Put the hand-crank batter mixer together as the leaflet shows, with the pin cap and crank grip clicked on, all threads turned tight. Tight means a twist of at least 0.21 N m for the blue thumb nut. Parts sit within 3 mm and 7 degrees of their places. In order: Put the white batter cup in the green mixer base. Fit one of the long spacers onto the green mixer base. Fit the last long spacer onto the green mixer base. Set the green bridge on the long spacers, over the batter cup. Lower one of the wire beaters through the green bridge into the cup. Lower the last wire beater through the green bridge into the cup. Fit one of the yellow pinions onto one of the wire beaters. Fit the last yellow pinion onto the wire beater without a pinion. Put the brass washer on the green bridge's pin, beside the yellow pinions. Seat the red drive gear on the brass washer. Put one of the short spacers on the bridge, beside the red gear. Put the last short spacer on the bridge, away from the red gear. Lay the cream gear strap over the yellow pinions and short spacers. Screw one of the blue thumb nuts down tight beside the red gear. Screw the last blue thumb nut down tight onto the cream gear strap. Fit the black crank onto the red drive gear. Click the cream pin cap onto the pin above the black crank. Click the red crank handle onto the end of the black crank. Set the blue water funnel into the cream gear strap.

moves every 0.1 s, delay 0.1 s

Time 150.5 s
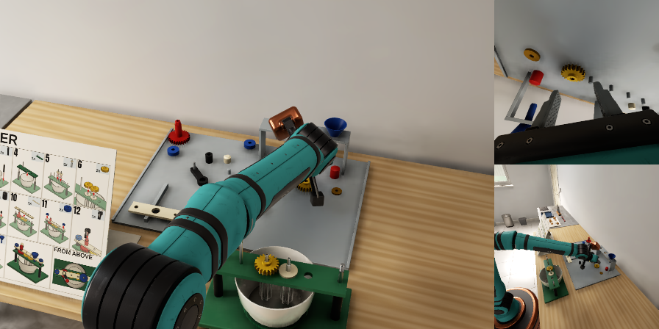C539 R535727518500580560416532457056

R498499499485465482500
R499499499485465483500
R500499499484465483500
R500499498485465482500
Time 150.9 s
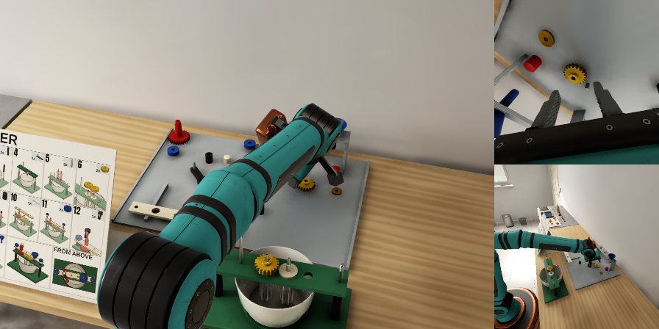C539 R534728518496589546442536427056

R501499498485465482500
R501499498485465482500
R501498499485466482500
R502499499485466482500
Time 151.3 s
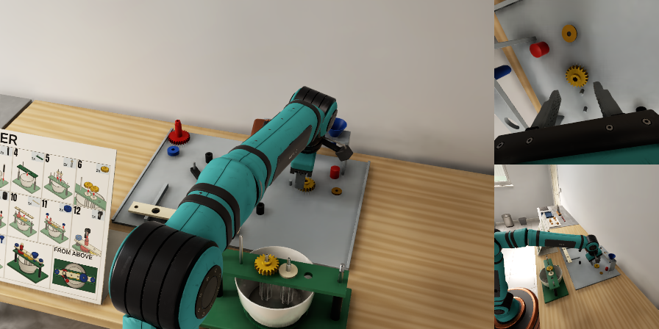C539 R535728518500596530483529406056

R502498498485466482500
R503498498485466482500
R502499499486469484500
R503500500488474486500
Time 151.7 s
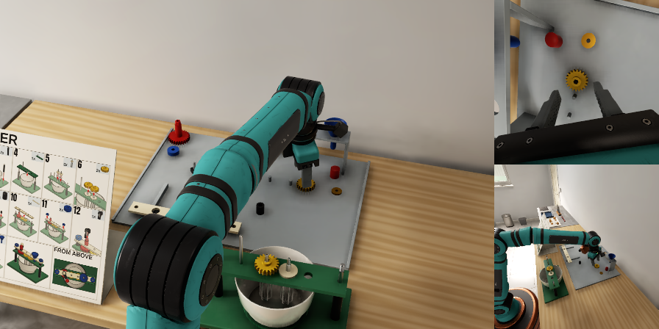C539 R536728518513598514529510405056

R502505501492483491500
R503512501
R503512501
hold
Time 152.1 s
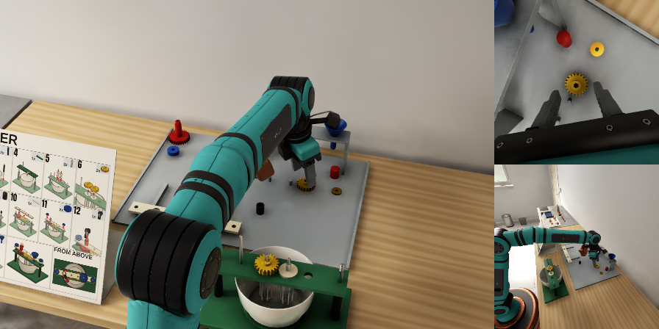C539 R537731518519598509544500410056

hold
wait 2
R501504500
R501509500
R502514500
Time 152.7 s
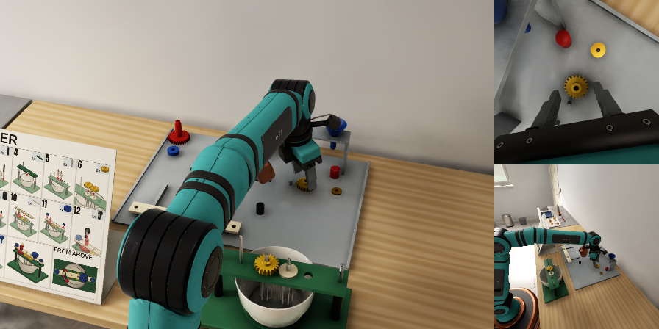C539 R537731518519598509544500410056

R502513500
R502509500
hold
hold
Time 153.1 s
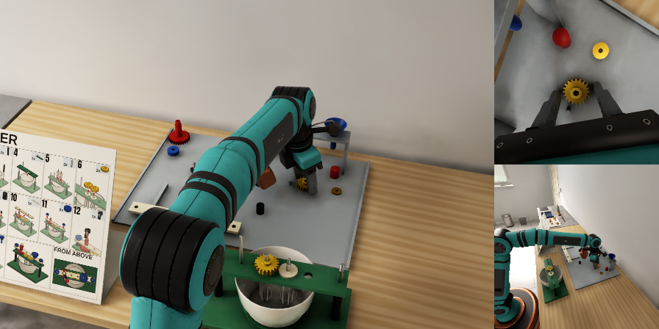C539 R538736519519598509544500410056

R500499499500500500478
hold
hold
hold
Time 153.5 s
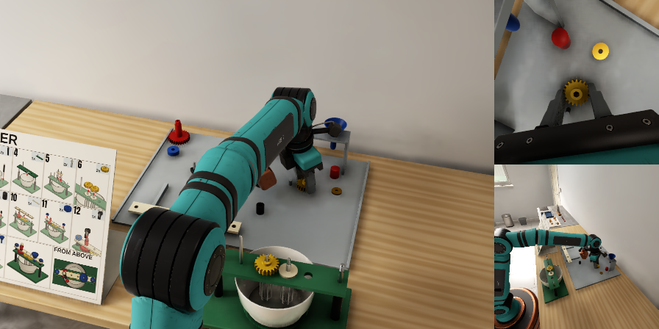C539 R538736519519598509543500410038

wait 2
R499491499
R499482498
R498469492500503500500
R497461482501506500500
R494461464500513500500
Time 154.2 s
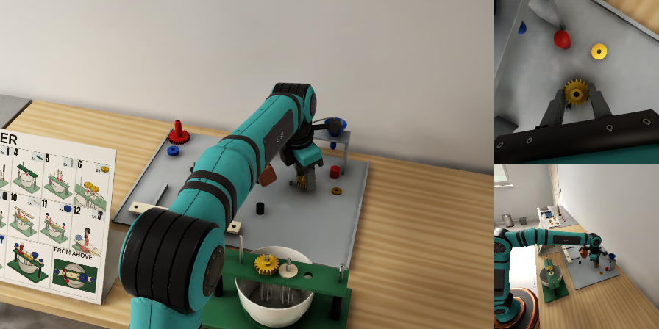C539 R537731518519598509542500409038

R491465447500518500500
R489469434500523500500
R488470430500525500500
R488471429500525500500
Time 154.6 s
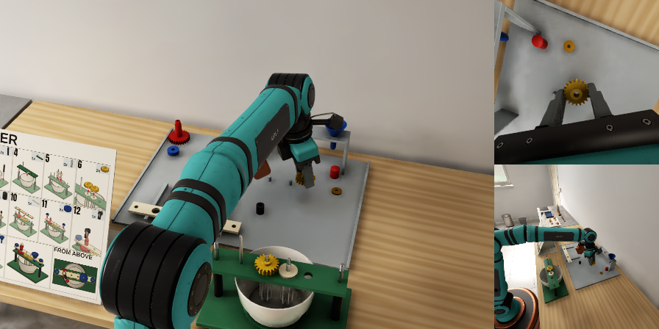C539 R535720501520598506524501403038

R487472429499525500500
R487472429499525500500
R487472429499525500500
R487471429500526500500
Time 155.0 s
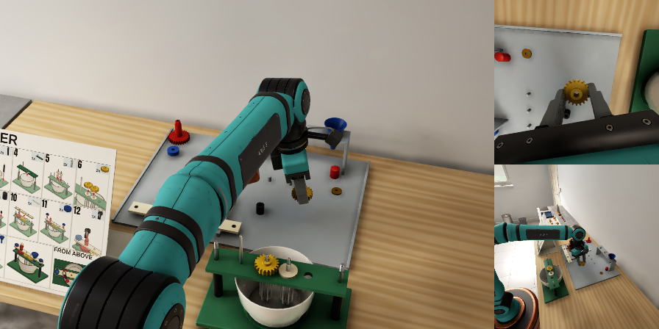C539 R530711479521598500495501400038

R487471429500526500500
R487471429500525500500
R487471429499525500500
R487472429499525500500
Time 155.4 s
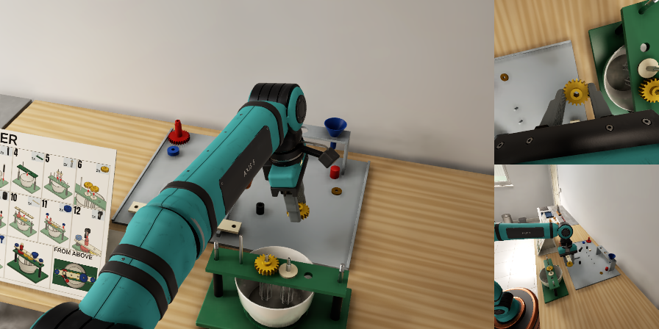C539 R527703459520598495471501404038

R487474431499525500500
R489486441499521500500
R491500454500516500500
R495513472500510500500
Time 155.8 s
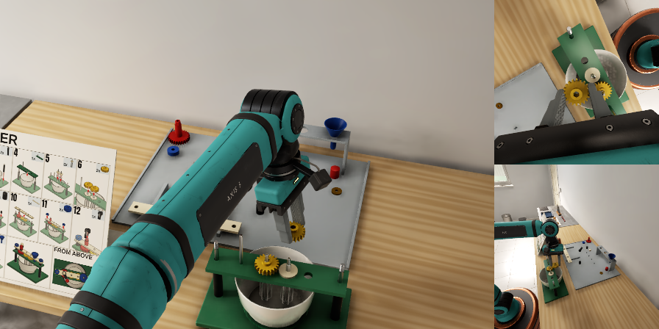C539 R522695437518598489446501416038

R497518486500505500500
R498514495
R499508499
hold
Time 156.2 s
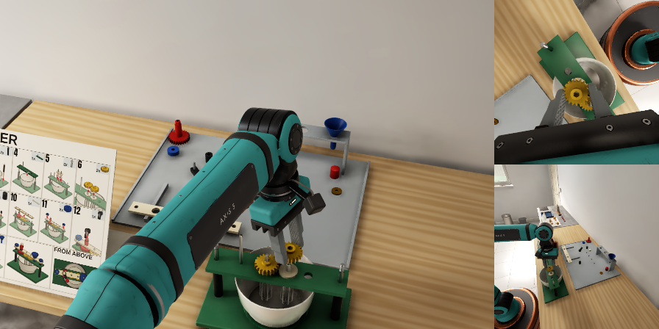C539 R521700430517598487439500421038

hold
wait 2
R500501499
R499503500
R499505499
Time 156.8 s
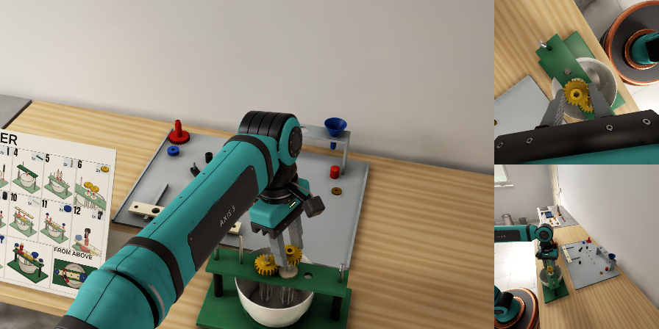C539 R521701430517598487439500421038

R499506500
R500506499
R500507499
R500507499
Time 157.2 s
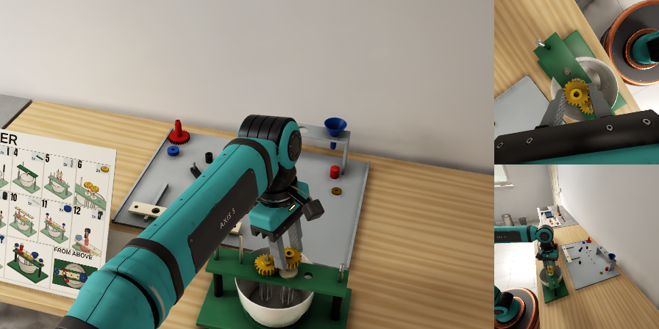C539 R521703430517598488439500421038

R499507499
R499506499
R499506499
R500506499
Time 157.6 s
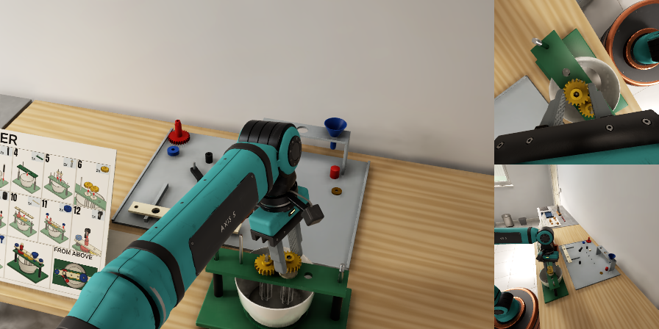C539 R521706430517598487439500421038

R500506499
R500506499
R499506499
hold
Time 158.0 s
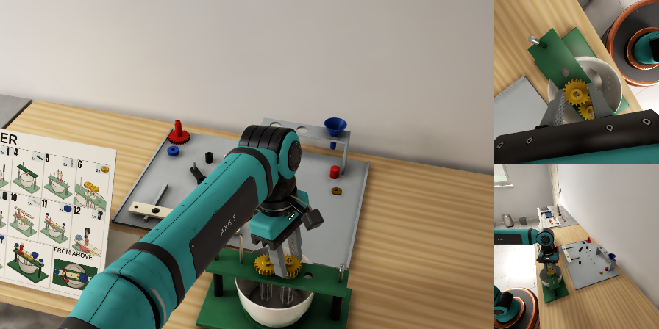C539 R521708430517598488439500421038

hold
hold
hold
R500501499
R500502499
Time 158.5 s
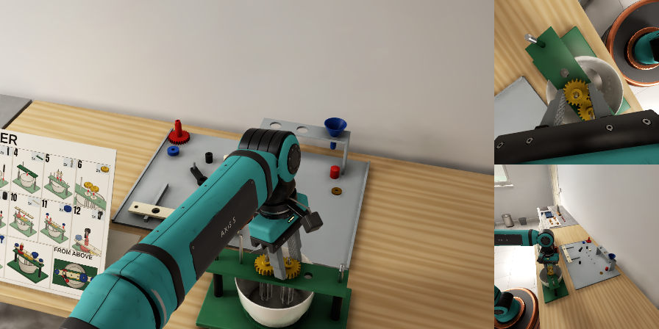C539 R521709430517598487439500421038

hold
hold
R500501500500499501513
hold
hold
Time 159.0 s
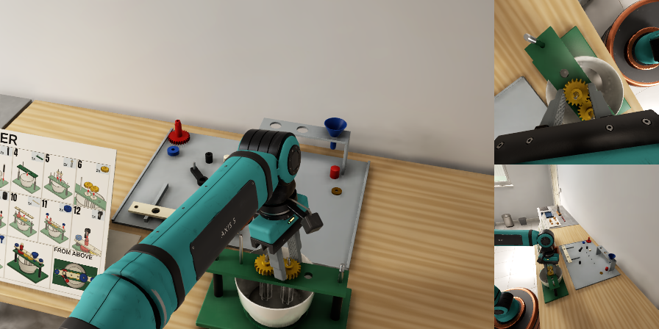C539 R521709430517598487439500421045

R499499499
hold
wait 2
R499491500
R498482501
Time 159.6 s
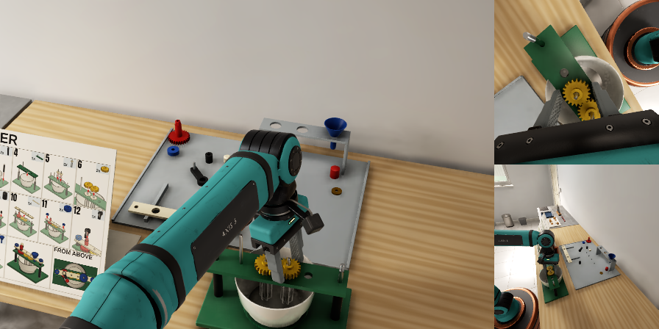C539 R521710430516598487439500420051

R497467503
R498459507500499500500
R504467521500492501500
R512484535500483502487
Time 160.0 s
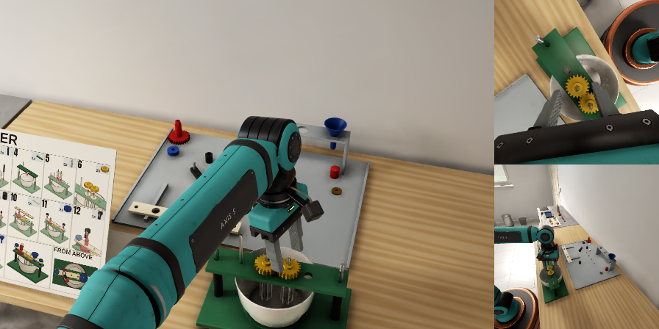C539 R520700432516598488440500420051

R519503550499475504500
R523515557500471504500
R525521561500469505500
R526523561500468505500
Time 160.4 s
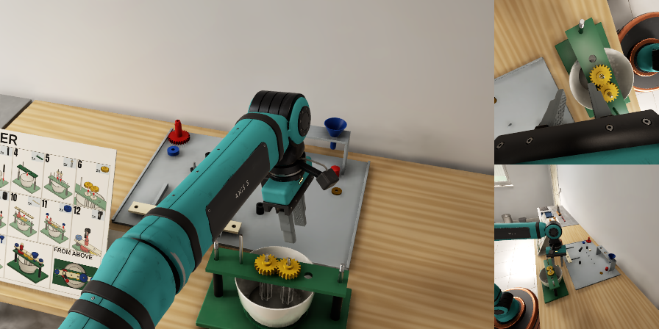C539 R526700447515599491463497407038

R526523562500468505500
R526523562500468505500
R526522562500469504500
R525523562500469504500
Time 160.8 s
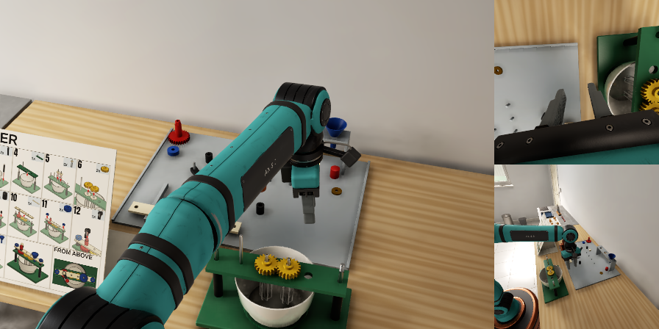C539 R534707465512599495494496400038

R525523561500469504500
R525523561501468505500
R525523561501468505500
R526522561500469505500
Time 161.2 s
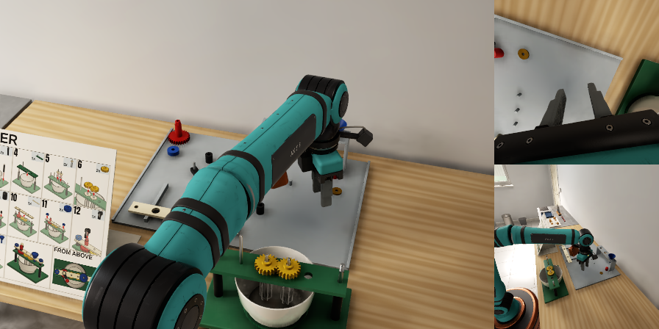C539 R543715485508600498529496404038

R525522561500469505500
R524523558500470504500
R519528546501476503500
R513531532501483502500
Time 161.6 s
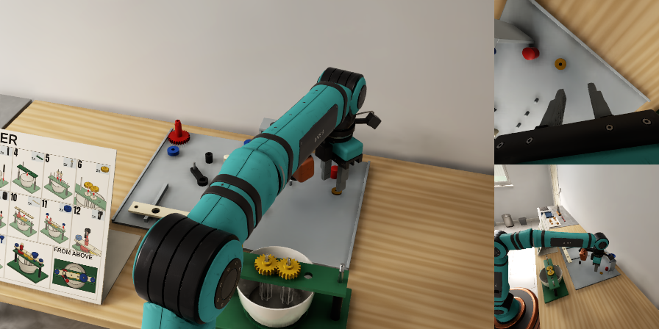C539 R551722505502600500560499420038

R506530516
R502525506
R500515501
hold
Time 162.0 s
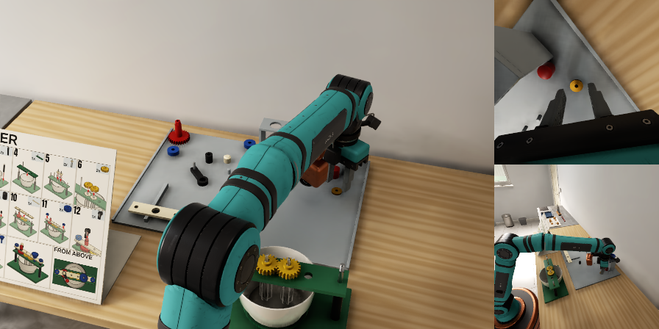C539 R555732513500600500572500430038

hold
hold
hold
R499503499
R499507499
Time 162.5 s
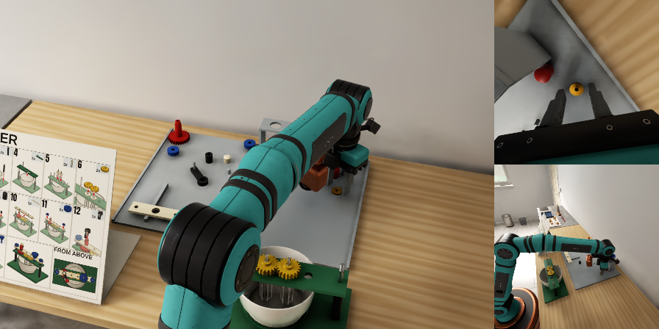C539 R555734513500600501572500430038

R499508499
hold
hold
hold
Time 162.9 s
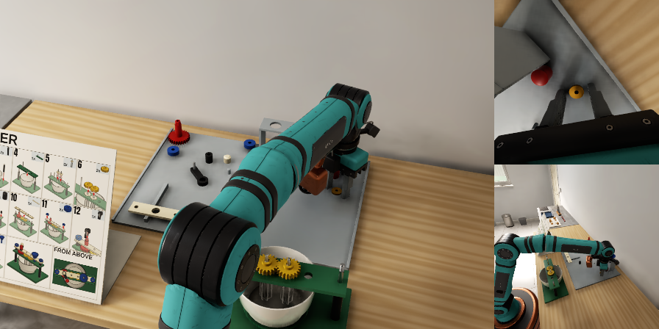C539 R555737513500600501572500430038

R499499499499500500481
hold
hold
hold
hold
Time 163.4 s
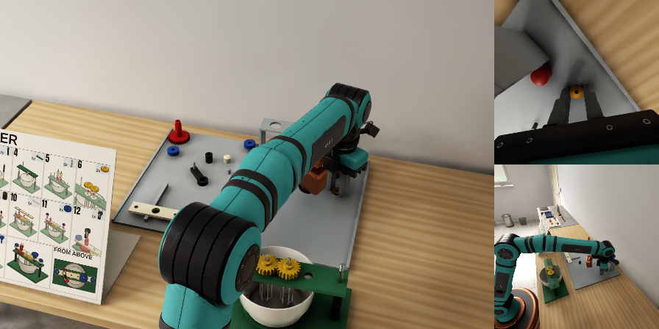C539 R555737513500600500572500430023

hold
R500491500
R499482499
R496468494501502500500
R490460486501505500500
R480458472501510500500
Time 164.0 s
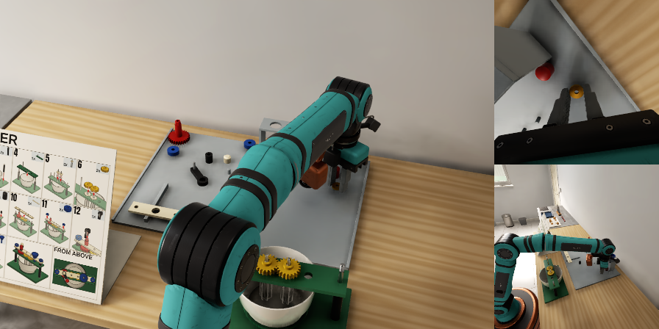C539 R554729512500600500570500429023

R471461459500515500500
R464465449500519500500
R462467445499521500500
R461468444499521500500
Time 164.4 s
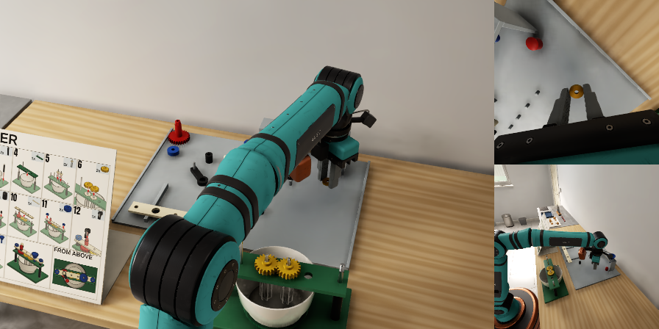C539 R544718498500600501556500417023

R461469444499521500500
R461468444500521500500
R461468444500521500500
R461468444500521501500
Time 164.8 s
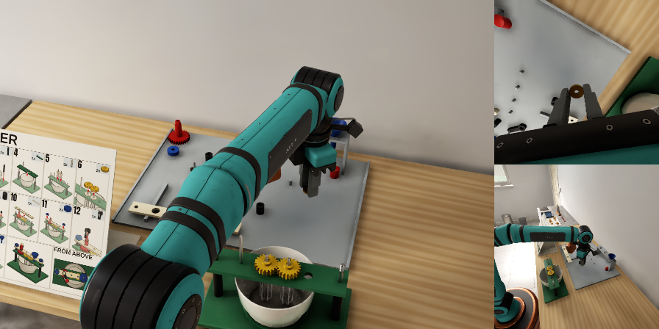C539 R531708480501600500534500406023

R461468444500521501500
R462468444500521501500
R462468444500521500500
R461468444499521500500
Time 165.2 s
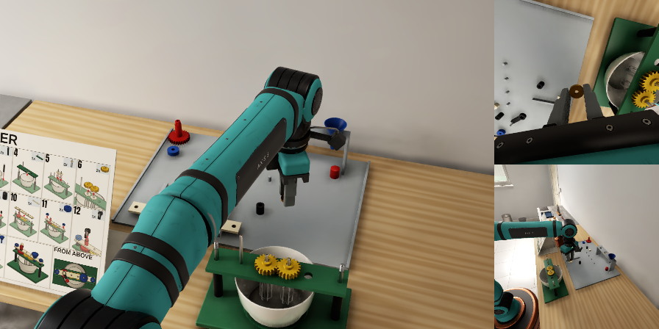C539 R519698463500600501511501401023

R461468444499521500500
R461468444500521501500
R463471445500520501500
R468483453500517501500
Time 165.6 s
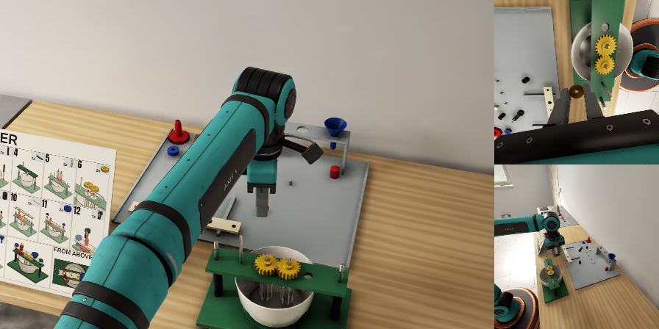C539 R508689447500600500490500400023

R475498463500514500500
R485512478
R493518489
R498514496
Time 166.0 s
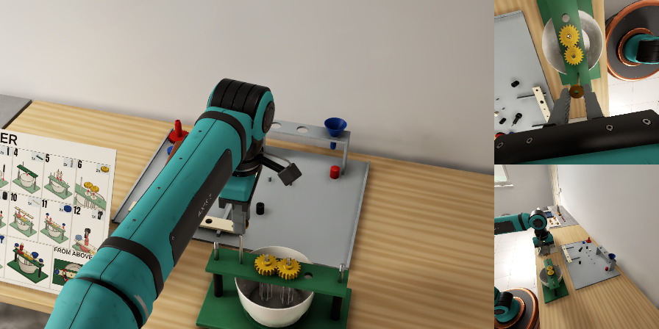C539 R500689436500600500476500403023

hold
R499501498500500500500
hold
hold
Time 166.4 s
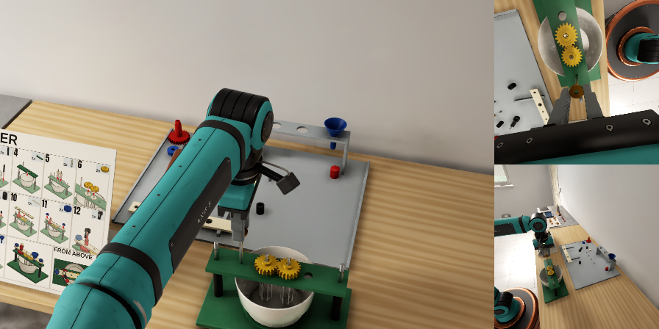C539 R500691435500600500475500403023

R500499499
R500500499
R500502500
R500504499
R500506499
R500506499
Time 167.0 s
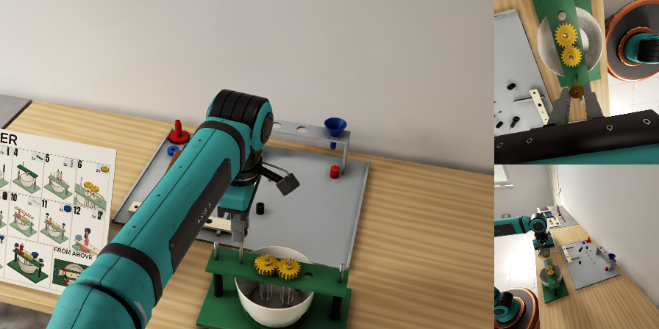C539 R500692435500600500475500403023

R500506499
R500504499
hold
hold
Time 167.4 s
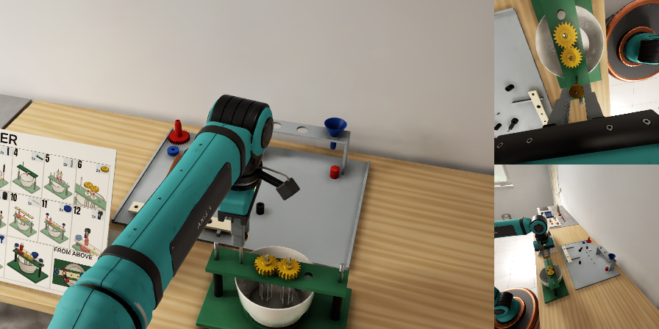C539 R500695435500600500475500403023

hold
R499505500
R499512499
R499521499
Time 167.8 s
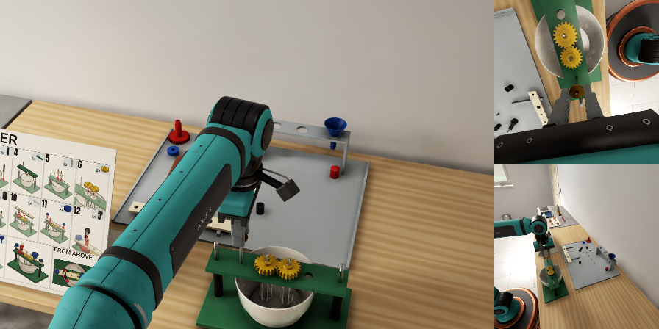C539 R500695435500600500475500403023

R500526499
R500529499
R500530499
R500526499
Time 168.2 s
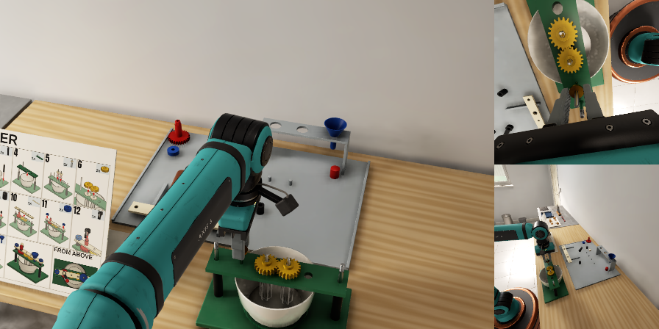C539 R500704435500600500475500403023

R499520499
R500512499
hold
R500501499
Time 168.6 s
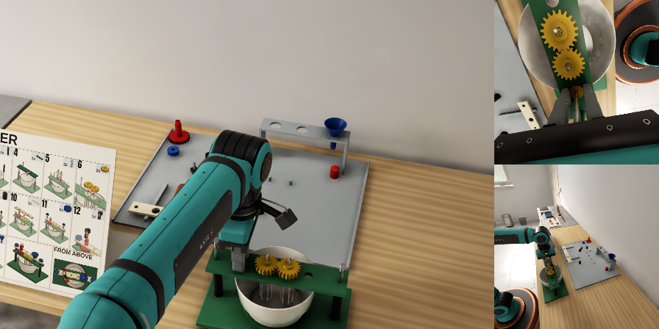C539 R500711435500600500475500403023

hold
hold
R499499499500500501510
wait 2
R500500499
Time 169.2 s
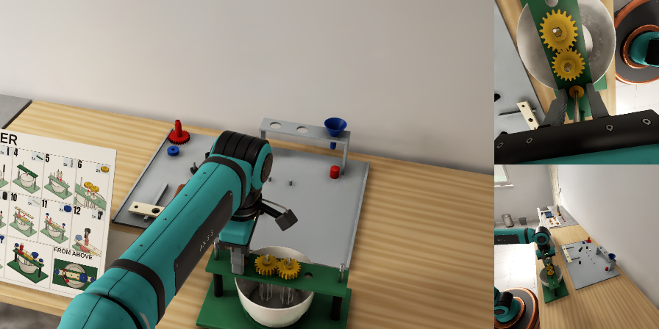C539 R500711435499600500475500403033

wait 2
R500492499
R500482499
R500465499
R500452500
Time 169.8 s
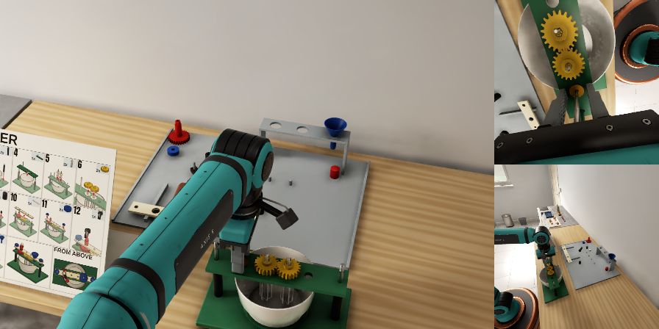C539 R500709435499600500475500403033

R498441506
R495440515
R489454533
R484475550
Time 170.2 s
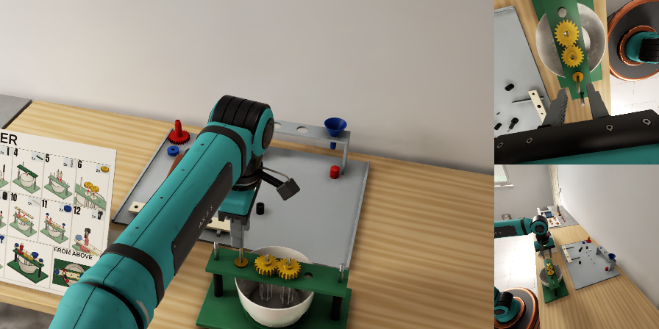C539 R499690438499600500475500403033

R480496563
R478508568
R477513568
R477514568
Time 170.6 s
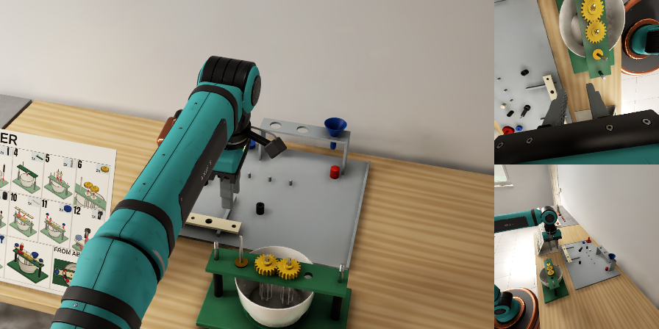C539 R495687455499600500475499403033

R477515568
R477515568
R477515568
R478515568501500500500
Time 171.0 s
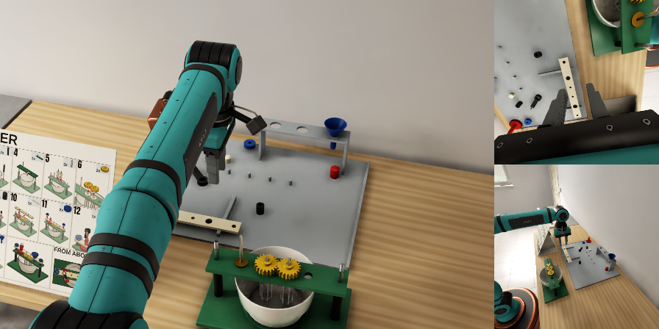C539 R487692477499600499475499403033

R478515568
R478515568
R478515568
R478515568
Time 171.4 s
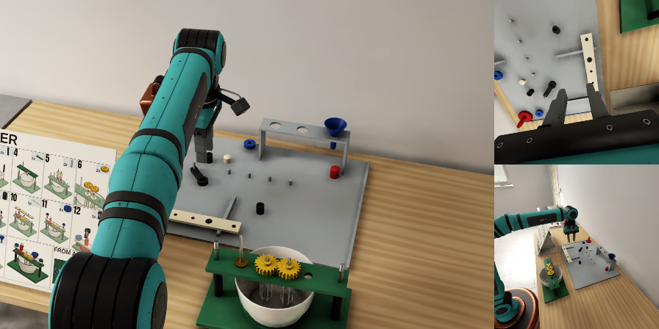C539 R480698502500600500475500403033

R478515567
R478515567
R478515567
R479515568
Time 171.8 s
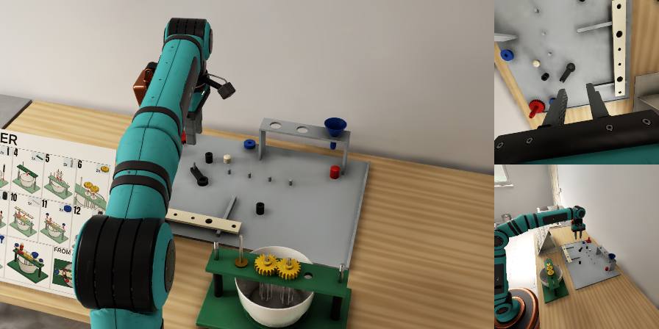C539 R473703525500600500475500403033

R478514567
R479514567500500499500
R479514567
R479516565
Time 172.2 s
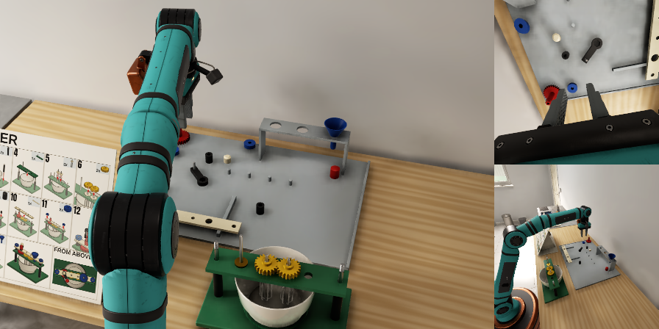C539 R466708547500600499475499403033

R483522555
R487528541
R493528523
R496524510
